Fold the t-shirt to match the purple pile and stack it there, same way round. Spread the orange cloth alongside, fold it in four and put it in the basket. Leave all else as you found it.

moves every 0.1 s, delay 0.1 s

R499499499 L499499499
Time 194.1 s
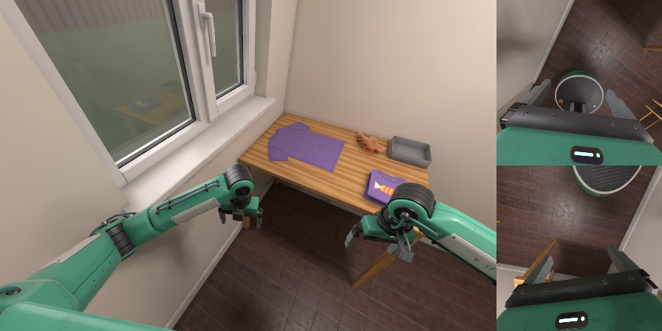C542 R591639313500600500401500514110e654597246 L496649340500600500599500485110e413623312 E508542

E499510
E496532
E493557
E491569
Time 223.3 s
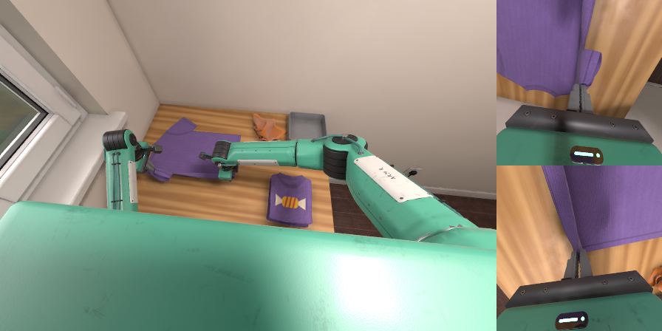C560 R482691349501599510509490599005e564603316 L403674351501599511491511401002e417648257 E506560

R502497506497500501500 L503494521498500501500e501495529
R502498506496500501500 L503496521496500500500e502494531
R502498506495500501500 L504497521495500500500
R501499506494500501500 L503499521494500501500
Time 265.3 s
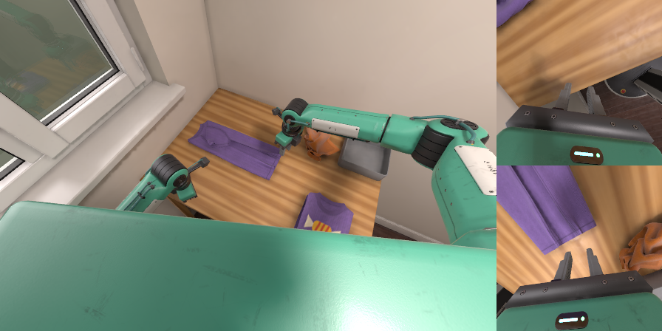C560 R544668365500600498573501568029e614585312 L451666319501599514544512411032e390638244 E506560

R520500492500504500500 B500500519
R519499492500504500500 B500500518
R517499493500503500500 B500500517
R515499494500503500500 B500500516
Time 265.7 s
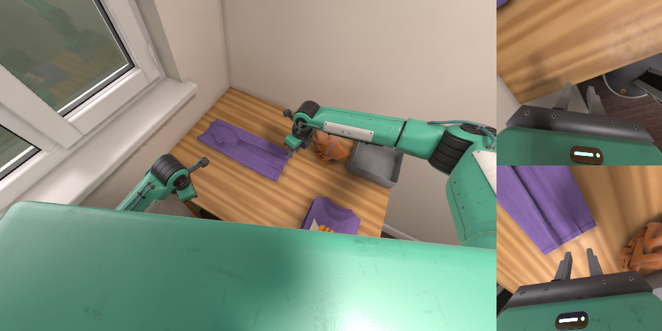C560 R552668362500600498577501563029e621584307 L451666319501599514544512411032e390638245 E506560

R514499494500503500500 B500500514
R512499494500503500500 B500500512
R511500495 B500500510
R509499495500501500500 B500500509
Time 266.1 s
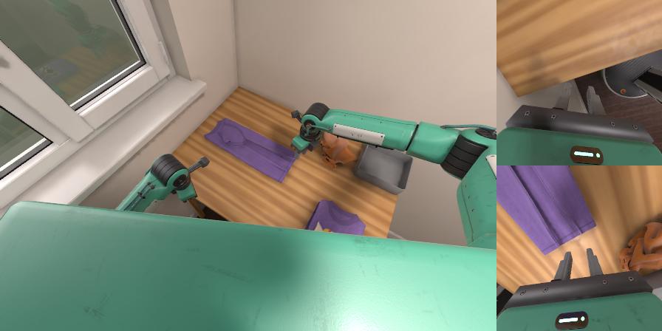C560 R558668360500600498580501560029e626584304 L451666319501599514544512411032e390638245 E506560

R507499496500501500500 B500500508
R505499497500501500500 B500500506
R503499498500501500500 B500500503
hold
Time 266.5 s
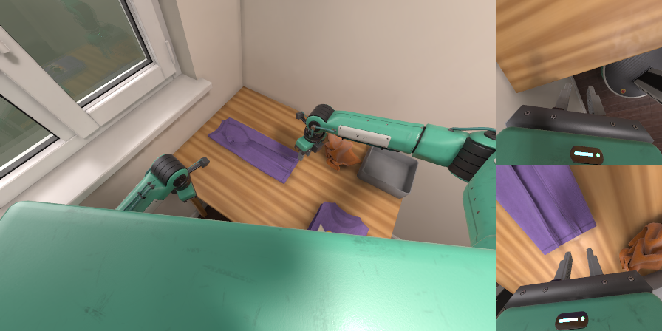C560 R561668358500600498581501559029e628583302 L451666319501599514544512411032e391638245 E506560

R501499499
hold
hold
R500499501500503500500
R500500504500507500500
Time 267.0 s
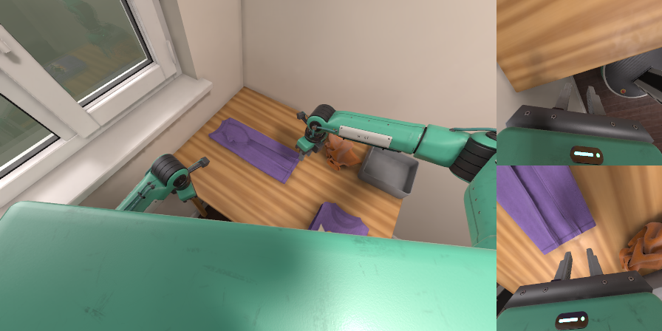C560 R561668358500600498581501558029e628583302 L451666319501599514544512411032e390638245 E506560

R500500505500509500500
R500500506500510500500
R500501506500512500500
R500502507499513500500
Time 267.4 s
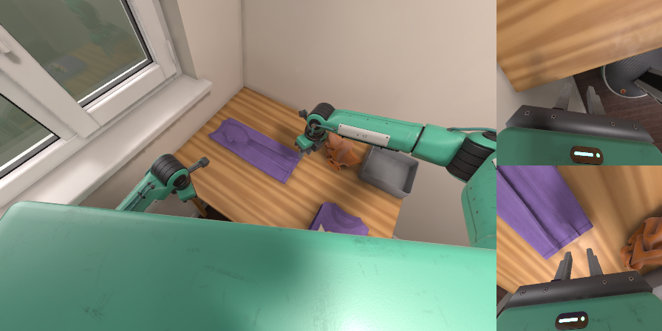C560 R561668361499600498589502546029e626585303 L451666319501599514544512411032e390638245 E506560

R500502507499514499500
R500502507500515499503
R499503507500515500500
R499504507500516500500
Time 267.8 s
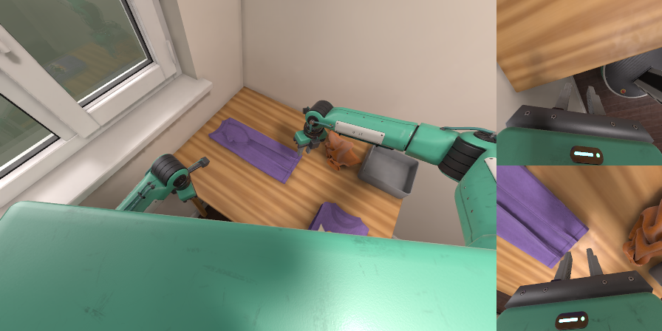C560 R561670365499600497597501526032e624586304 L451666319501599514544512411032e391638245 E506560

R499504507500516500500
R499504507500517500500
R499505507500517499500
R499506506499517499500
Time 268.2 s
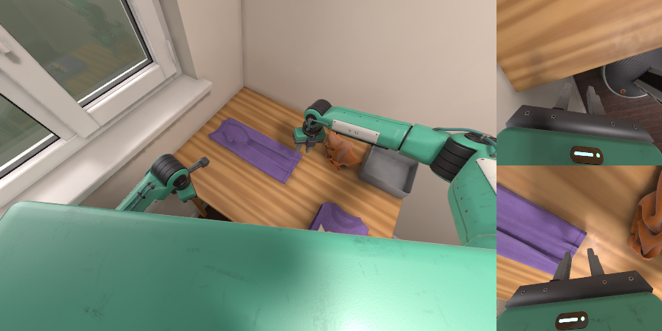C560 R560672368499600497600501501032e621589305 L451666319501599514544512411032e390638245 E506560

R499506505499517500500
R498506505500516500500
R498507504500515500500
R499507504500515500500
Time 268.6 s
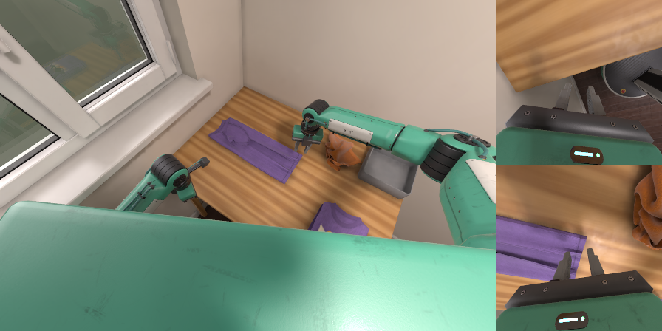C560 R560675371498600496597501477032e618591306 L451666319501599514544512411032e390638245 E506560

R499506503500514500500
R498506502500513499500
R498506502500512499500
R498505502500511500500
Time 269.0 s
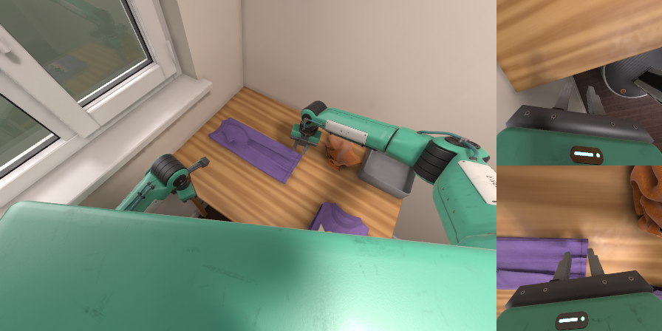C560 R559678373498600496590500457032e615594306 L451666319501599514544512411032e390638245 E506560

R499505501500509500500
R499504500500508500500
R500502500
hold
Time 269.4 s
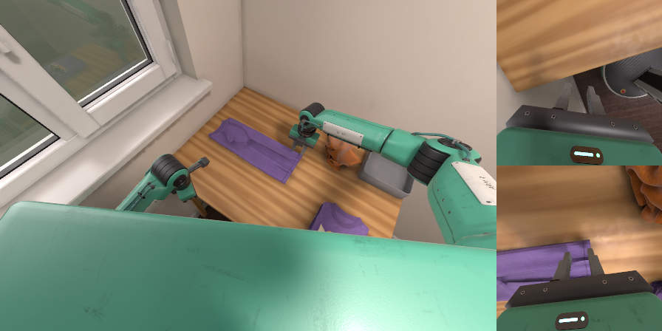C560 R559680373497600496584500445032e614595306 L451666319501599514544512411032e391638245 E506560

hold
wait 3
R499499499
hold
hold
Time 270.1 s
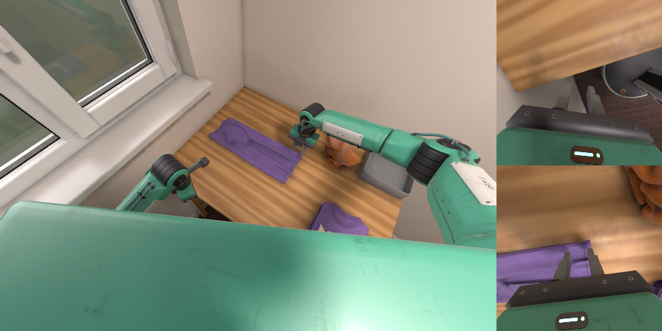C560 R558681373497600496584500445032e614595306 L451666319501599514544512411032e390638245 E506560

hold
L501500499
L506502501500499499500
L515505505499497497500e509505511
L527508509498495495500e514507520
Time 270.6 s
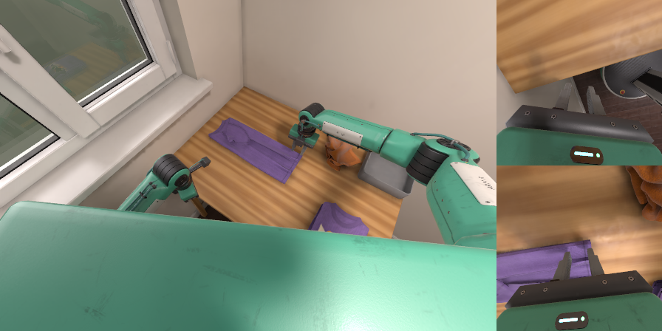C560 R558680374497600496584500445032e614595307 L454667321502599513546511412032e393639247 E506560

L538511512497493494500e520508526
L548513515497491494500e526509531
L557513516497490493500e531508537
L565511517496490493500e535507542
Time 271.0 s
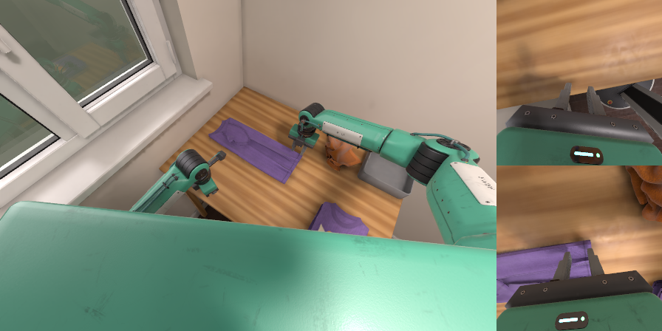C560 R558681373497600496584500445032e614595306 L474673327510599510557502418032e403643260 E506560

R500499499 L570509517496490494500e539503547
L573506516497490495500e541498550
L573503514497490496500e542493551
L569501513498490498500e542489550
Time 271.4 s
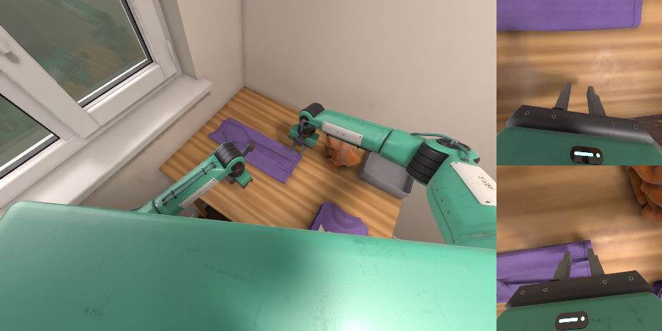C560 R558681373497600496584500445032e614595306 L504676334515599506569494428032e420642280 E506560

L563500512499490500500e541485547
L555498512501491501500e538481543
L546497511502492501500e534480538
L538497510503492502500e530480532
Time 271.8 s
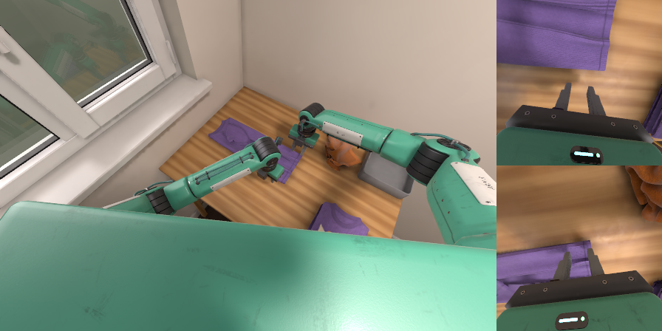C560 R558681373497600496584500445032e614595306 L528676339512599508578495438032e437635299 E506560

L529497509503493502500e525482526
L521497507503495501500e519485520
L512498505502497501500e512489513
L505498502501498500500e507494507
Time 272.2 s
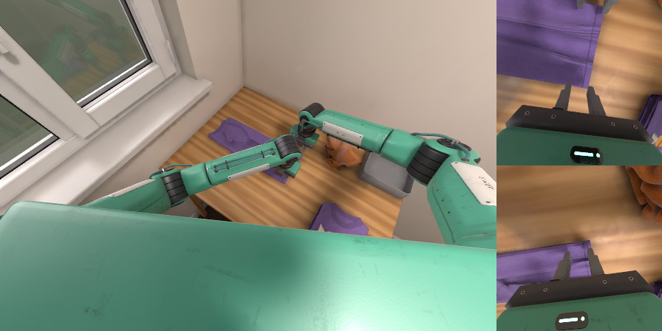C560 R558680373497600496584500445032e614595306 L538676343508599513583500444032e445628307 E506560

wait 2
L499499500
hold
L499500499
R499500499 L499502499
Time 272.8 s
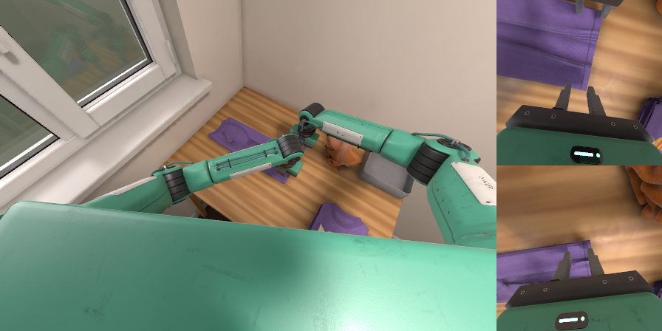C560 R558680373497600496584500445032e614595306 L539675343509599513584500445032e446628308 E506560

R499502499 L499504499
R499503499 L498505499
R500502499 L498505498
R500501498 L498505499
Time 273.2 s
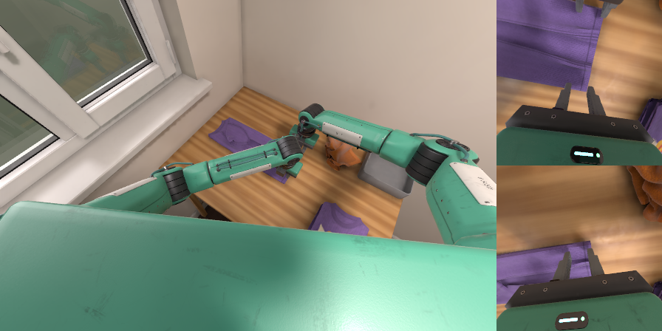C560 R558682373497600496584500445032e613596306 L538678343509599513584500445032e445629307 E506560

R500502498 L499505499
R499502499 L499505499
R499502499 L499505498
R499501499 L499505499
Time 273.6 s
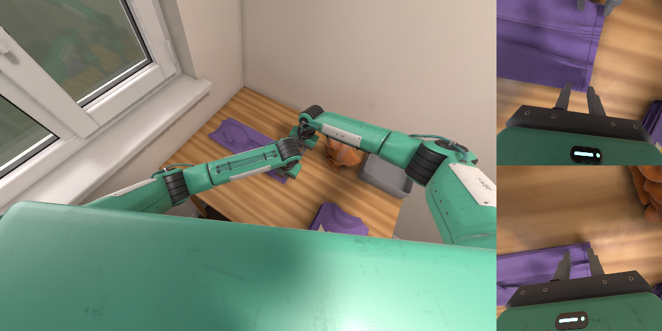C560 R558683373497600496584500445032e613596306 L538680343509599513584500445032e445629306 E506560

R500502498 L499504499
R500502498 L499504499
R500502499500501500500 L498505499
R499502499 L498505499
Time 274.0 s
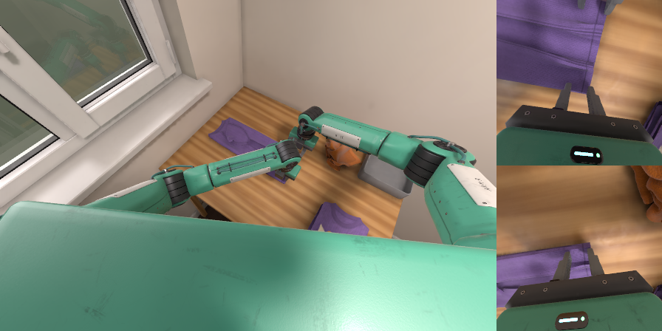C560 R559684373497600496584500445032e613597306 L538683343509599513584500445032e445630306 E506560

R499502499 L498505499
R500502499 L499505499
R500502499 L499504499
R499502498 L499503499
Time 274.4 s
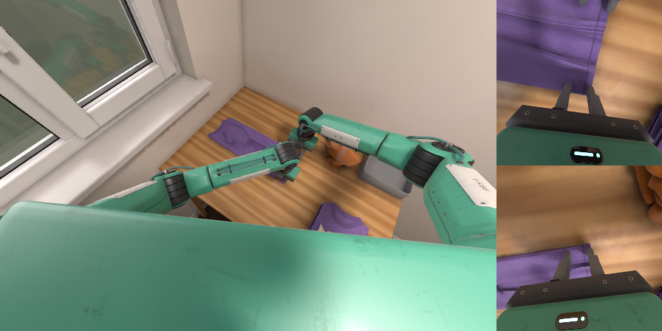C560 R559686373497600496583500445032e612597305 L538685343509599513584500445032e445630305 E506560

R499502499 L499502499
R499502499 L499502499
R499503499 L500503499
R499503499 L500503499
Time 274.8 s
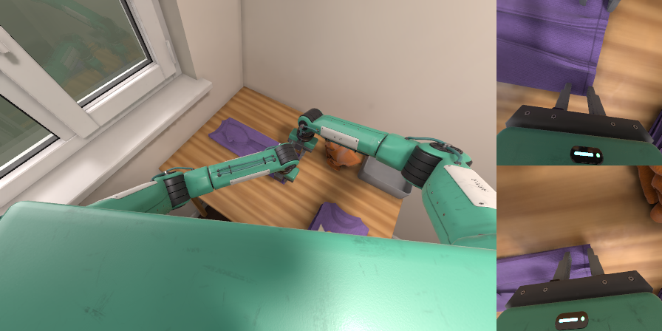C560 R559687373497600496583500445032e612598305 L538687343509599513584500445032e446631305 E506560

R499499499 L499499499
hold
hold
hold
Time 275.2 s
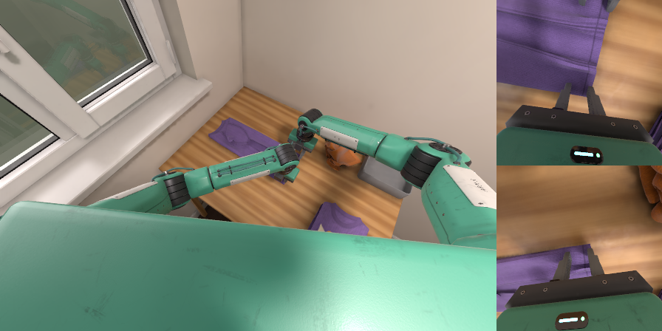C560 R559687373497600496583500445032e612598306 L538687343509599513584500445032e446631305 E506560

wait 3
R500500499 L499500499
R500501499 L499502499
R499502499 L499503500
L499503500
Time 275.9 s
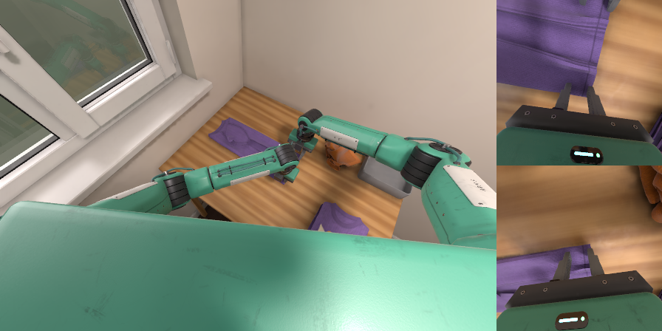C560 R559687373497600496583500445032e612598306 L538687343509599513584500445032e446631305 E506560

R499502499
hold
R500503499
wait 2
R499502499500500500496 L499503499500500500496
L499503500
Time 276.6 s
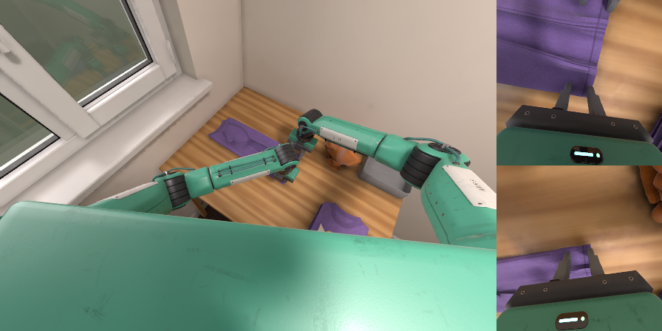C560 R559687373497600496583500445032e612598306 L538687343509599513583500445032e446631305 E506560

R498503500500500500496 L498503500500500501493
L497503501
R497503500499500500496 L496502501500500500496
R497502500 L495503501
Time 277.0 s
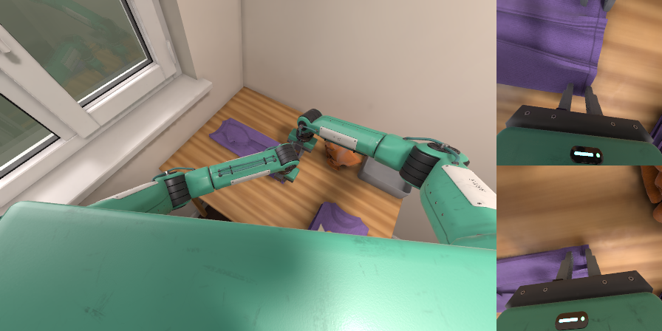C560 R558687374497600496583500445021e611598307 L538687344508599513583500445020e446631305 E506560

R496502501500500500495 L496503501500500500496
L495503502
R497502500500500500496 L496503501500500500496
R496503500 L495503501
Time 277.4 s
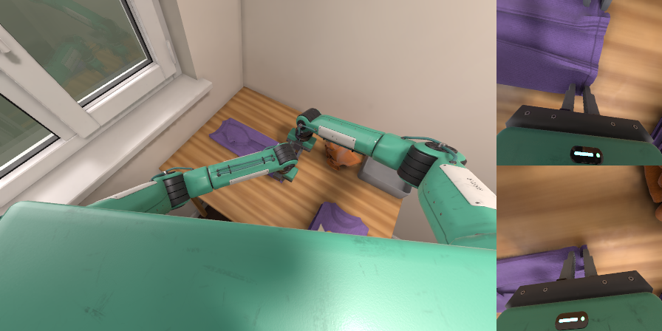C560 R557687374497600495583500444013e610599307 L537687344509599513583500445012e445631305 E506560

R496502501500500500494 L496503501500500500494
R496502501500500500494 L495503502500499501494
R495503502 L494503503
L494503503500500500500
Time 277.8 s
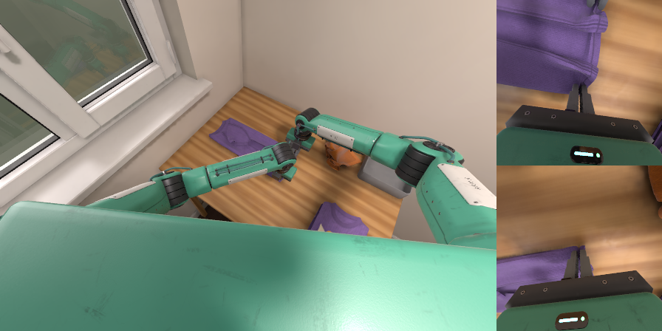C560 R556687375497600495583500444005e608599308 L536687345509599513584500445004e444631305 E506560

R497502501
hold
hold
R498503499
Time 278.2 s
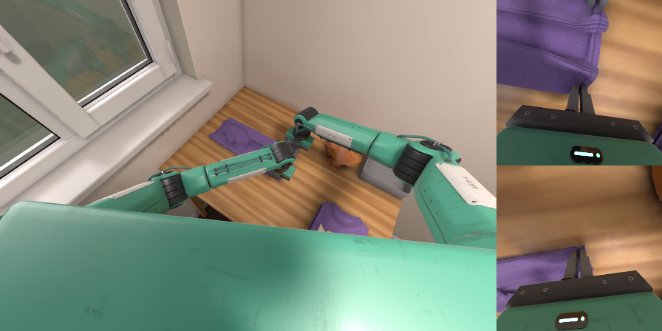C560 R555687375497600495583500444005e608599308 L535687345509599513583499445004e443631306 E506560

hold
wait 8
Le499496505
L498502500e496486517
Le494477526
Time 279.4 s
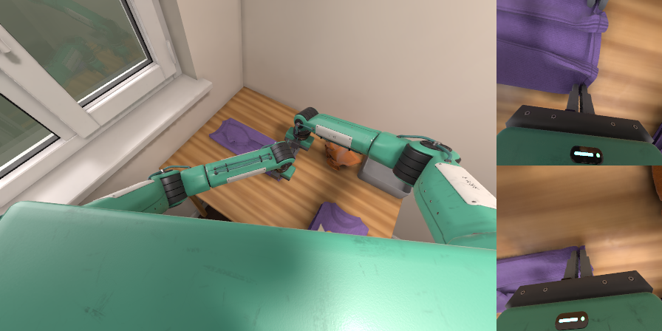C560 R555687375497600495583500444005e608599308 L535687345509599513583500445004e442628309 E506560

Le495473530
L498502501e497471530
R499502499 Le500469528
Le502468526
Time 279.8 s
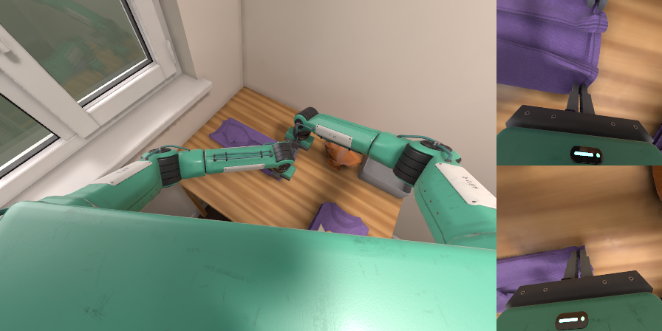C560 R555687375497600495583500444005e608599308 L535687345509599513583500445004e441616321 E506560

Le505467525
Le507468522
R500499498501499500500 L500498500e507477515
R501495498 L502494498
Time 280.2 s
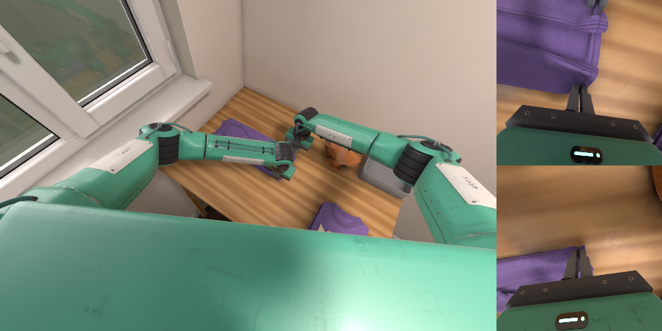C560 R556687375497600496583500445005e609598307 L535687345509599513584500445004e443603330 E506560

R503492497 L504492496
R505490495 L506491494
R508490493 L508490493
R510490492 L510490492
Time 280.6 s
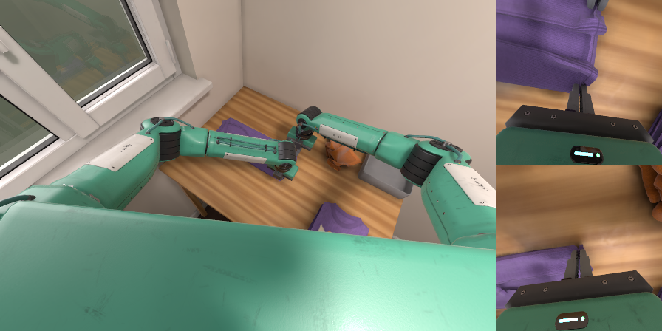C560 R558684373497600496584500445005e613597306 L538684343509599513584500445004e445602330 E506560

R512490491 L512490491
R513490490 L514490490
R516490489 L516490488
R518491487 L518491486
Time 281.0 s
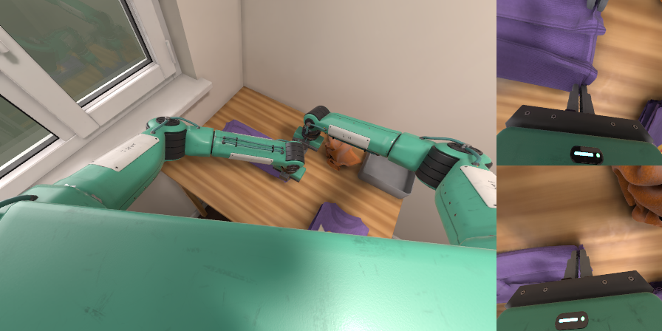C560 R564680369497600496584500445005e620594302 L544680339508599513584500445004e450602330 E506560

R520491485 L520491485e521497499
R522491484 L522491485
R523491484 L523491484
R524492483 L524491483
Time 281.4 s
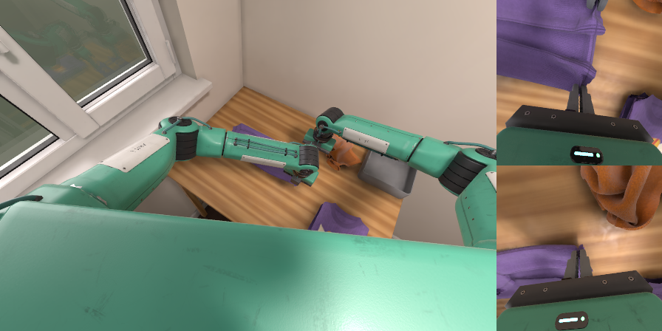C560 R573676363497600496584500445005e629591295 L553676333508599513584500445004e458601329 E506560

R524491482 L525491482
R525491482 L525492482
R525492483 L524492482
R524492483 L524491482e526496493
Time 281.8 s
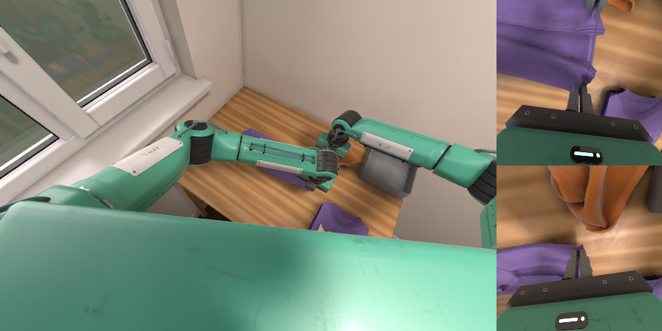C560 R585673355497600496584500445005e639588287 L564673325508599513583500445004e469601326 E506560

R523491483 L523491483
R522491484 L522491484
R520491485 L520491485
R518491486 L518491486
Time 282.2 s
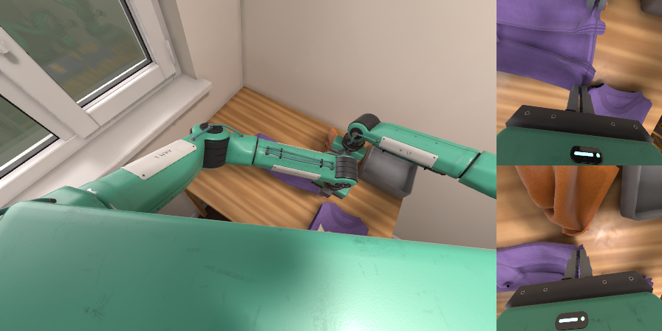C560 R594670349497600496584500445005e646584279 L574670319508599513583500445004e479600322 E506560

R516491488 L516491488
R515491489 L515491489
R513491490 L513491490
R511492492 L510492491
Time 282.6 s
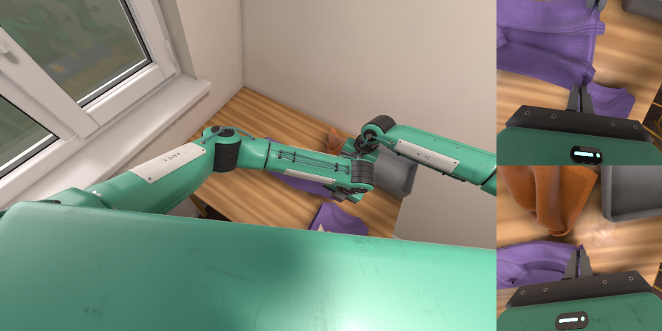C560 R601666344497600496584500445005e650580273 L581666314508599513583500445004e485599319 E506560

R509492493 L505495495
R507492494 L501497498
R504495496
hold
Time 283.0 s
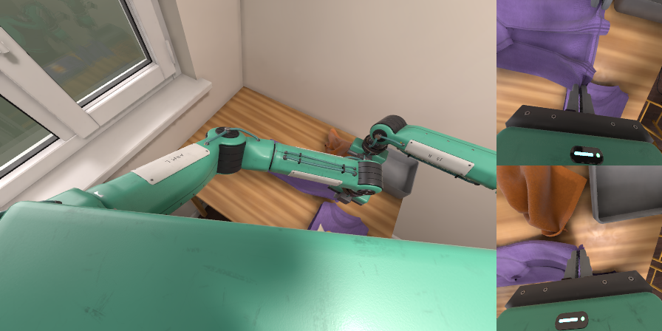C560 R605664342497600496584500445005e652578270 L583665313508599513583500445004e487599319 E506560

hold
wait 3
R498499499 L498499499
hold
hold
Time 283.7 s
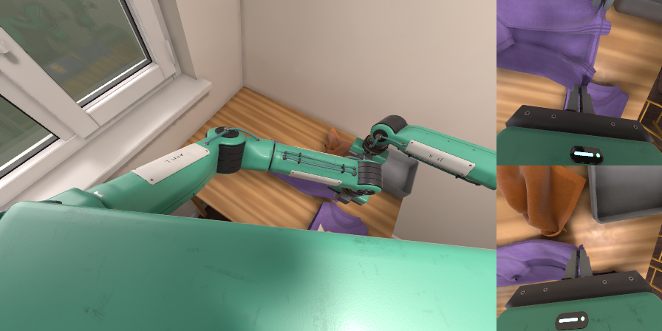C560 R604664342497600496584500445005e652579270 L582665313508599513583500445004e487599319 E506560

hold
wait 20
R495493501 L496494501
R492488504499500499500 L492489503500500499500
R489486506e496496512 L490487505e489492510
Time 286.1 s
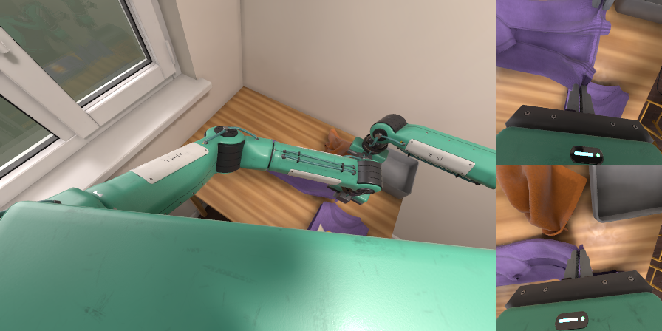C560 R603662343498600495584500445005e651578271 L581663314509599513583500445004e485598320 E506560

R487485507 L489487507499500498500
R487485507 L488485507
R486484508499499499500 L486485507499500499500
R483484510 L485485509499500498500
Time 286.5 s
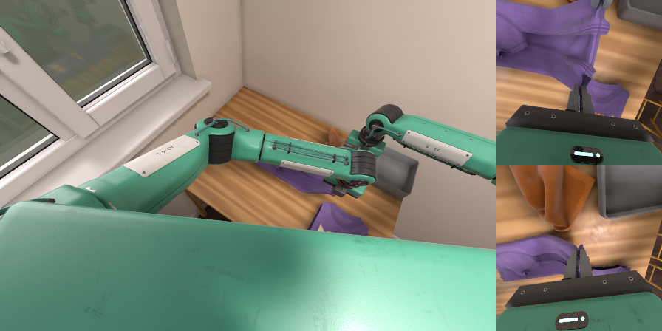C560 R598656346498600494584498446005e650577276 L576657317511599512583497445004e479595325 E506560

R481485511499500499500 L482485511499499498500
R479486512 L480485511498500498500
R478486513500500498500 L479486512498500498500
R476487514 L478488514499500498500
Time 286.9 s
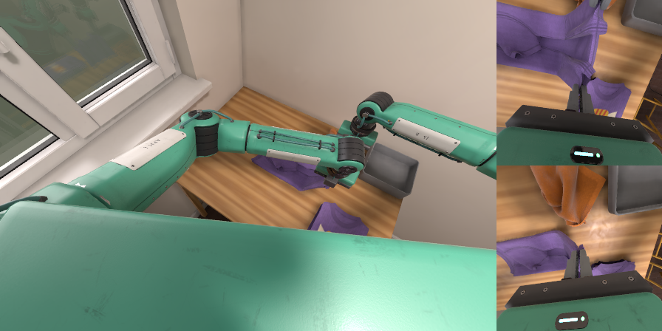C560 R590650352500600494584496446005e645577283 L569651322514599509583493445004e469594330 E506560

R474490515499500499500 L477489515499500498500
R473492516499500499500 L475491515498500498500
R473493517499500498500 L473493516498500498500e470495509
R471495518 L472495517499500498500
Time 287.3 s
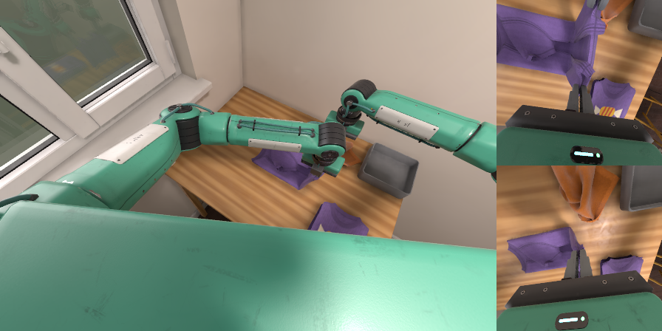C560 R579647359502600492584494446005e637578294 L558647329517598507583489445004e457593333 E506560

R471498518500500499500 L472497517499500498500
R471501517500500498500 L472500518498500497500
R472503517 L471502518498500497500
R471505517499500499500 L471505518498500498500
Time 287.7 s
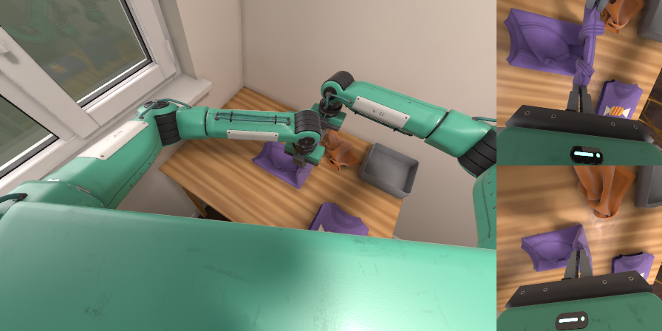C560 R567647367504600491584492446005e626580304 L547647337521598505583485446004e442593335 E506560

R472507517499500499500 L472507517499500498500
R473510516499500498500 L473510516499500498500
R474511515 L474512516499500497500e473502497
R475513514500500499500 L476514515498500497500
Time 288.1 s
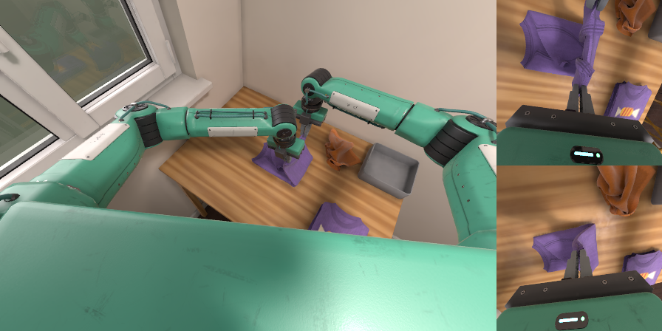C560 R556651375506599489583489446005e614582312 L536652345525597503582481446004e430594334 E506560

R477515513500500499500 L477515514498500498500
R479517512500500498500 L479517513499500498500
R482518511500500498500 L481518512499500498500
R484518510 L483519510499500498500
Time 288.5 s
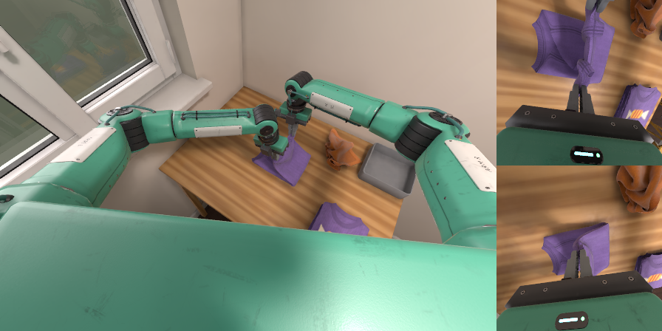C560 R547659381508599488583487446005e601586317 L527659351528596500581477446004e422596331 E506560

R485519508500500499500 L485519508499499498500
R487519507 L487519507499499498500
R489518506499500499500 L489519506499500498500
R491518505 L491519505
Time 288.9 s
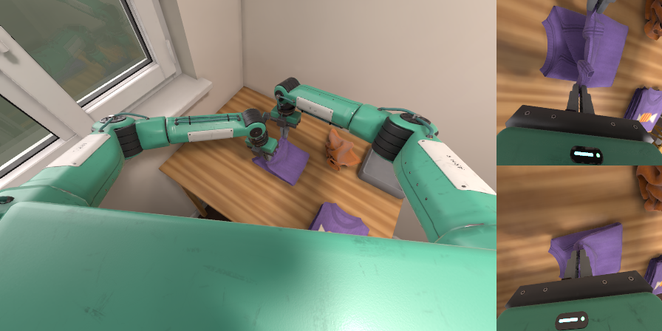C560 R541668384510599487583485446005e590589319 L521668355531595499581473447004e417600328 E506560

R492518504500500499500 L493518504499500498500
R495516502 L494517503
R496515501500500499500 L495515502499500499500
R497514501 L497513502500500499500e502503498
